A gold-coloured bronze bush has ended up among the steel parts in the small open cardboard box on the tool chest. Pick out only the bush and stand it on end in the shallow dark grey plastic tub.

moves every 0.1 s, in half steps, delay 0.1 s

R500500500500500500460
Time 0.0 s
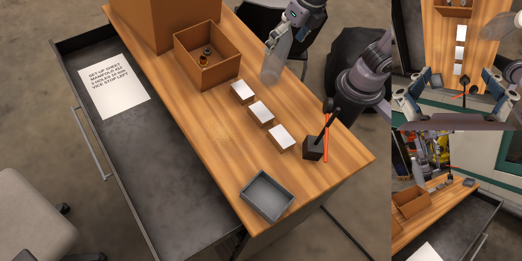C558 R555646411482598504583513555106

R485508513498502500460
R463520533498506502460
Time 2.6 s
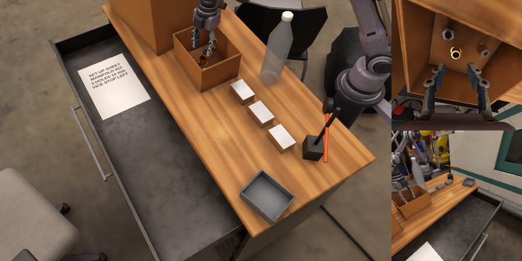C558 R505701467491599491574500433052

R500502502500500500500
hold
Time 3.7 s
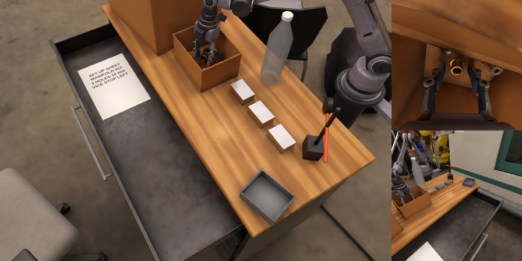C558 R505715469491599491574500433052

hold
R500500500500500500479
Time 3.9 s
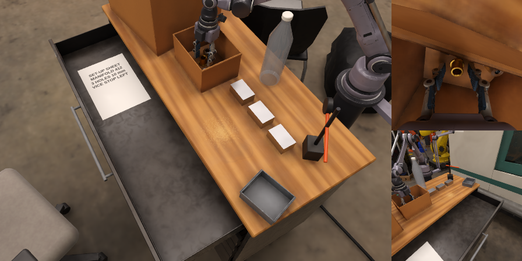C558 R505715469491599491574500433052

hold
hold
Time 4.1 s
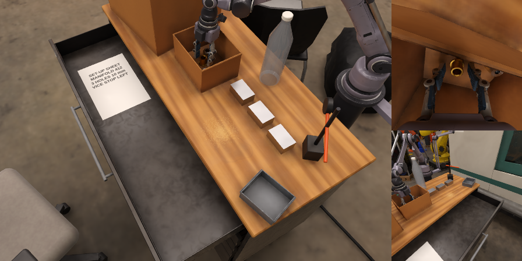C558 R505715469491599491574500433046

hold
R500494500
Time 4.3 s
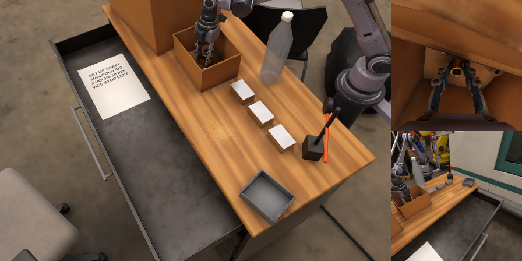C558 R505715469491599491574500433033

R500474500
R500450500
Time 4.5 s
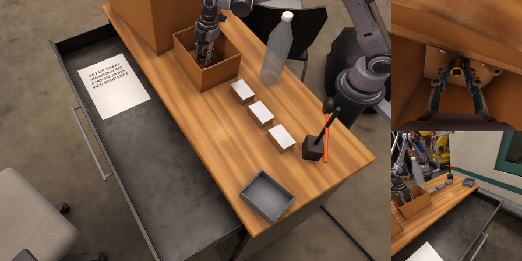C558 R505714469491599491574500433033

R500432500
R500430500
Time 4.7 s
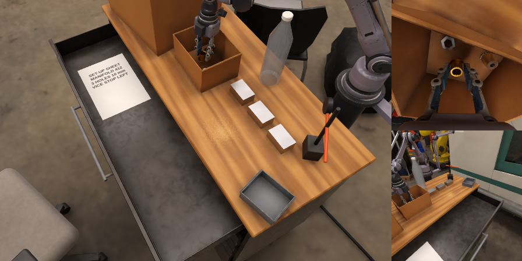C558 R505708469491599491574500433033

R500456500
hold
